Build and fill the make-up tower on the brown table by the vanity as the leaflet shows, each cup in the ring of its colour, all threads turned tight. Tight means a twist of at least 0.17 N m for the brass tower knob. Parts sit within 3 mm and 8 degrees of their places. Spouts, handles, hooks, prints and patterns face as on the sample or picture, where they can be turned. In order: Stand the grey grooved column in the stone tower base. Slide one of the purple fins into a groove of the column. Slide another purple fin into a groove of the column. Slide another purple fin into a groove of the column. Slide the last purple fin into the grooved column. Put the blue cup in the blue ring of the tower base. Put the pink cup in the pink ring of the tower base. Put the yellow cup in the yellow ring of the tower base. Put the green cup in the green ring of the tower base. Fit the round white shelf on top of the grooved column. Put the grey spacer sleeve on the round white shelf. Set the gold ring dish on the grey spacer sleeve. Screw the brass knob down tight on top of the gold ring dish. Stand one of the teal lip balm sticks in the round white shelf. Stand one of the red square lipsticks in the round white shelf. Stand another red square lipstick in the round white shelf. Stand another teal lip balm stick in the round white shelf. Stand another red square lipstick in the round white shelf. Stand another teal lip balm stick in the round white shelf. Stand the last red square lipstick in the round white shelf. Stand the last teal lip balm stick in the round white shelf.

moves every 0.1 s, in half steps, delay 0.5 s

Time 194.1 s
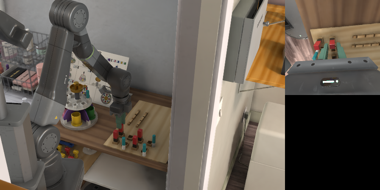C533 R478771594500600500540500592026e439634566

hold
hold
hold
hold
R498488499
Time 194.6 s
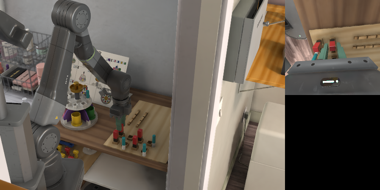C533 R478772594500600500540500592024e440634566

R498474499
R493458502500502500500
R485448506500504500500
R467438516500510500500
R449434527500516500500
R435436535500518500500
R429444539500520500500
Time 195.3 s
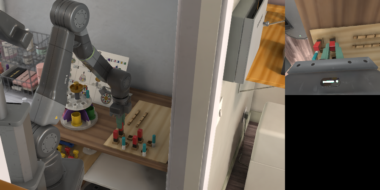C533 R478769594500600500540500591016e437631563

R424452542499522502500
R422456543499522502500
R421458545502522501500
R421464545502522501500
R426474538499522502500
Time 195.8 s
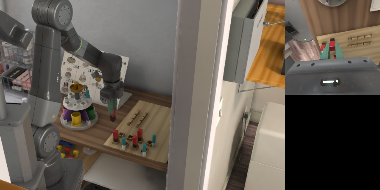C533 R468753600500600500550500586016e426626554

R438486534499518502500
R458504524501512503500
R476516513502506501500
R490512505
hold
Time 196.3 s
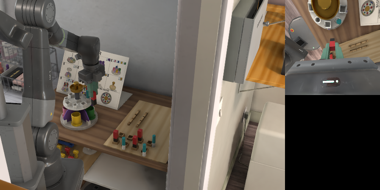C533 R446741612501600500567499574016e415623548

hold
hold
hold
R503500499
hold
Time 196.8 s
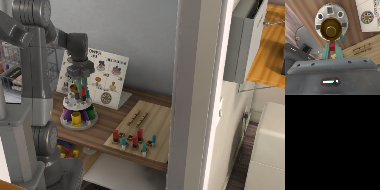C533 R436742618500600500575500567016e412624551

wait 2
R501508498500502500500
R499516497
R498516499
R500512500
R500514500
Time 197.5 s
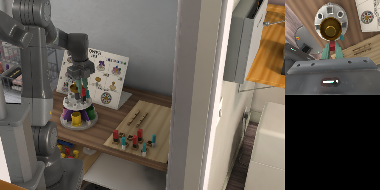C533 R436742618500600500574500567016e412624551

R501516498
R501516498
R500512500
R498506499
hold
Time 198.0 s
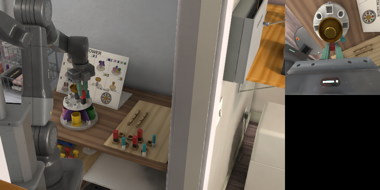C533 R436746618500600500575500566016e413624553

hold
R501500498499500502510
R501500498499500502506
hold
hold
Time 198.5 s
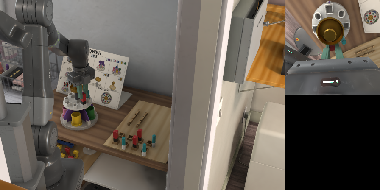C533 R436749618500600500575500566016e413625556

hold
hold
hold
hold
hold
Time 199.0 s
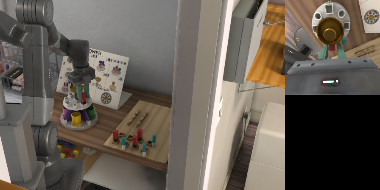C533 R436749618499600500575501566022e413625556

R501486498
R501472498
R506460496501502498500
R513456492500508500500
R532462481500518500500
R550476473500526500504
R562492466500532500500
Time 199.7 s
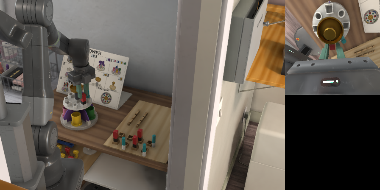C533 R436747618499600500575501566022e413625556

R567506464500536500500
R568516462500536500500
R571520461498536499500
R570524463499536497500
R570528463499536497500
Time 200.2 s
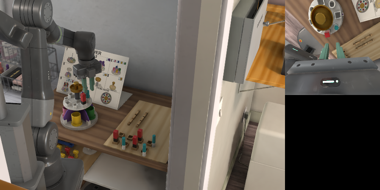C533 R447738612499600500586500550022e415623547

R570528463501538498500
R570530463500538500500
R568532462500536500500
R568534462499536497500
R568536462499536497500
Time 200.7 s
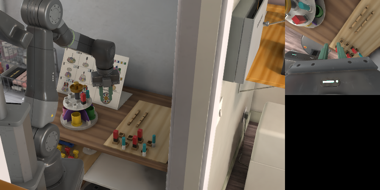C533 R466745602500600500598500518026e423624549

R567540464500536500500
R563546464500534500500
R557548471499530497500
R536540481499520497500
R517530489500510500500
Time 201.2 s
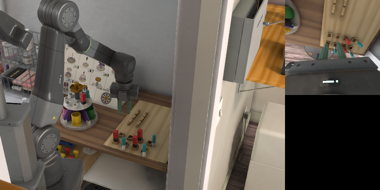C533 R484753592500600500599500485026e432627553

R504516495
hold
hold
hold
hold
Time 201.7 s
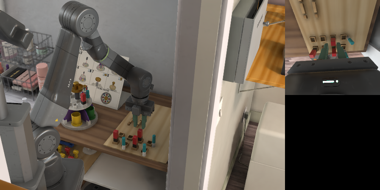C533 R499766585499600500591501459026e448634559

hold
hold
R496498501
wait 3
R499510497
R499520497
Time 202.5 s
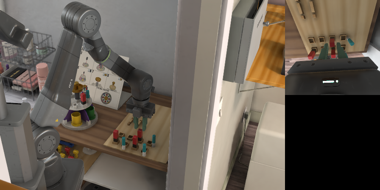C533 R499766585499600500591501459026e449634559

R498526499
R498522499
R498514499
R498504499501500498500
hold
R498496499500500500486
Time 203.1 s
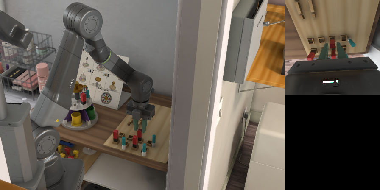C533 R499770585499600500591501459026e451636562

hold
hold
hold
hold
hold
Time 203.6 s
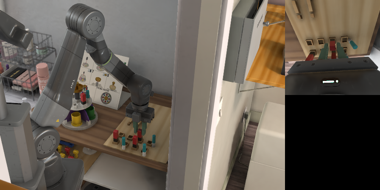C533 R499772585500600500591500459026e452637563

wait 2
R498486499
R496470499
R491452501
R483440507500502500500
R461430516500506500500
R439424524500510500500
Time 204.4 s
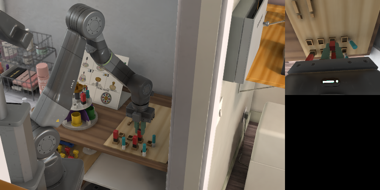C533 R499772585500600500591500459016e452637562

R425428529500512500500
R419438534500512500500
R414444536500512500500
R412446535501512503500
R411450537501514503500
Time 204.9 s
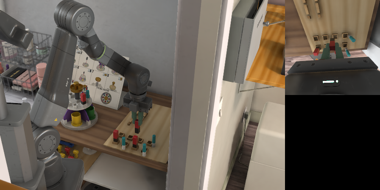C533 R494759587500600500590500457016e442630556

R409454539500514500500
R409456539500514500500
R409456539501514503500
R409456539501514503500
R408458540499514502500
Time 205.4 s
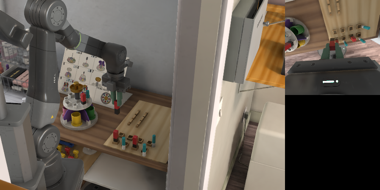C533 R472741596500600500585500447016e423623545

R405468542499514502500
R405482542502514501500
R413508538502514501500
R426536532499512502500
R448562522499508502500
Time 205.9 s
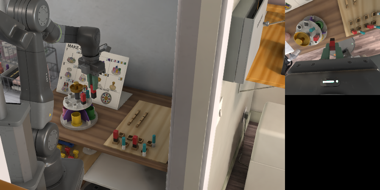C533 R447729607501600500577500436016e413621536

R470576513
R487564506
R495542502
R499520497
hold
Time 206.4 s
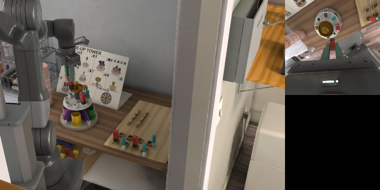C533 R421729617500600499567499426016e408621542

hold
hold
hold
hold
R503498499
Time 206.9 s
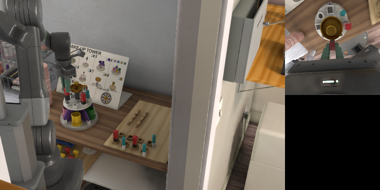C533 R418742619500600500567500425016e407623549

hold
hold
R500500500
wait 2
R501508498502502501500
R501516498
R499516497
R499512497
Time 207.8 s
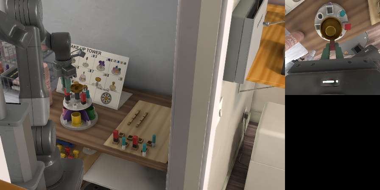C533 R419742619500600500567500425016e407623549

R500514500
R500518500
R501516498
R501512498
hold
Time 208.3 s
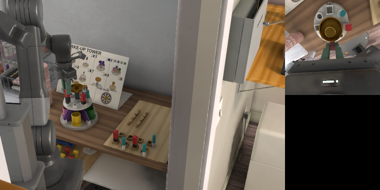C533 R419745619500600501566501425016e407624551

hold
hold
R499500497500500500510
R498500499500500500506
R500500500
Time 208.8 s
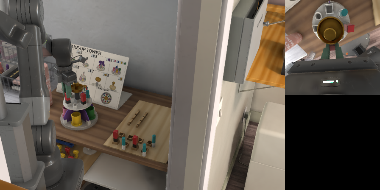C533 R419749619500600501566501425016e407624554

hold
hold
hold
hold
hold
hold
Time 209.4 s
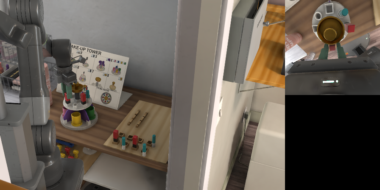C533 R419749619500600500566500425026e407625554

hold
R501486498
R501472498
R501462496
R506456494
R526454479500502500500
R546460465500504500500
R565478452500506500500
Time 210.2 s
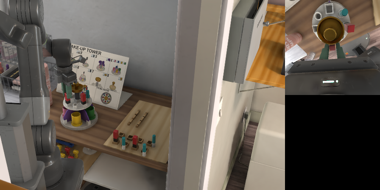C533 R419748619500600500566501425022e407624554

R576496444500506500500
R582510439500508500500
R582518439498508499500
R581524441499506497500
R581528441499506497500
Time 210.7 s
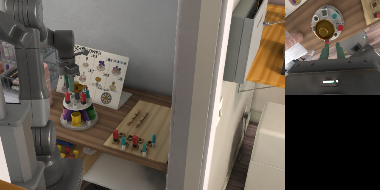C533 R426736613500600501564501424022e410621540

R580530441499508497500
R579534442498508499500
R576538444500506500500
R576542446501506498500
R573548447499506497500
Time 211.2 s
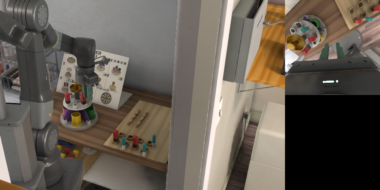C533 R446740599499600501560501420022e413621536

R568554449499506497500
R557562458499506497500
R543564468
R525552481
R509534492
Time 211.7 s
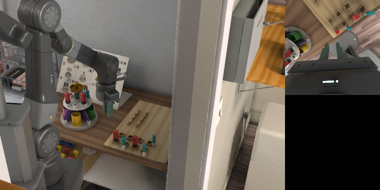C533 R468749583499600501554501416022e422622541

R501516498
hold
R498500499
hold
hold
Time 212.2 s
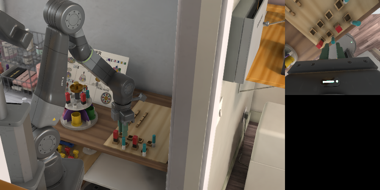C533 R482766573500600500551500414022e439628552

hold
hold
R497500501
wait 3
R498510499
R499520497
R499524497
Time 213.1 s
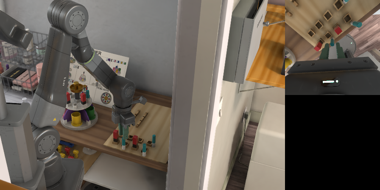C533 R482767573500600500551500414022e440629553

R498524499
R498514499
R498504499
hold
R498498499500502500488
hold
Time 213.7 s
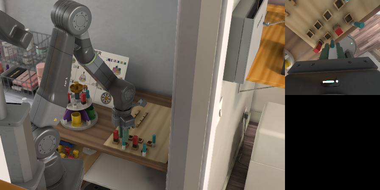C533 R482772572500600500551500414022e443631557

R498498499500500500500
hold
hold
hold
hold
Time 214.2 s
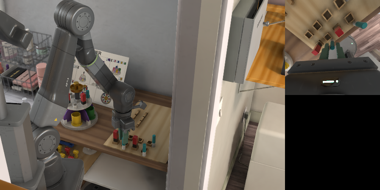C533 R482773573500600500551500414022e444631557

hold
R500488500
R500472500
R495454502
R489438507500502500500
R475426517500506500500
R462418531500510500500
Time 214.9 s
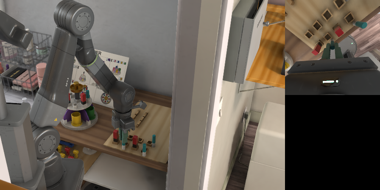C533 R482772573500600500551500414013e443631556

R447420543500512500500
R439430549500514500500
R433438553499516502500
R432444557501518503500
R429448558502518501500
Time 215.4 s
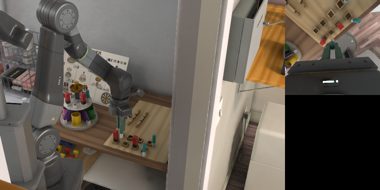C533 R477754577500600500547500412013e428624545

R427450560502518501500
R427452560499518502500
R428452562499520502500
R426454563502520501500
R424458563502518501500
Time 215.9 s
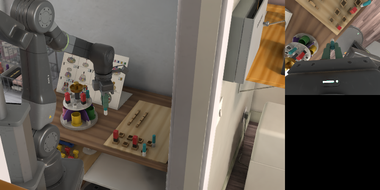C533 R459737592501600500532500405013e415620534

R424464563501518503500
R425472565501520503500
R422488566499520502500
R426508563500520500500
R441538550502516501500
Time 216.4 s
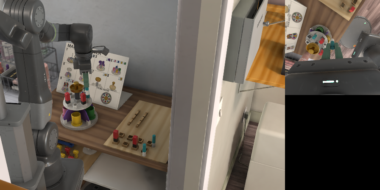C533 R438724608501600500515500401013e411620532

R459564534501510503500
R477580518
R491582508502502501500
R497562501
R501540498
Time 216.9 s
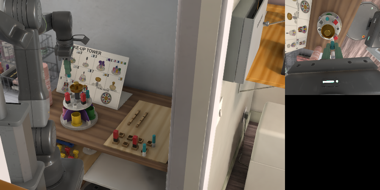C533 R420722624501600500498500400013e408621541

R501518496500500500500
R501504498
hold
hold
hold
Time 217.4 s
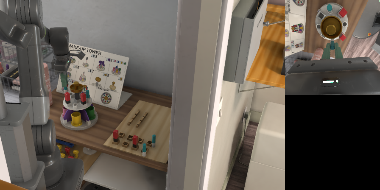C533 R415742628500600500494500400013e406625556

hold
R503498499
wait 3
R499508497
R499516497498500499500
R498516499
R498512499
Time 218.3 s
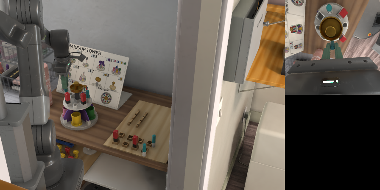C533 R416743628500600500494500400013e406625557

R501514498
R501516498
R501516498
R501512498
R501506498
hold
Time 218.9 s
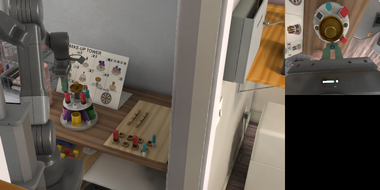C533 R415746628500600499494499400013e406626560

hold
R500500500500500500510
R500500500500500500506
hold
hold
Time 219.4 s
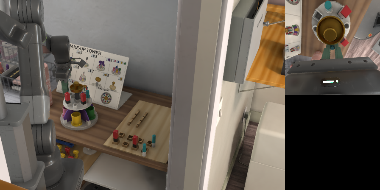C533 R415750628500600499494499400013e406627562

R499498497
hold
hold
hold
hold
hold
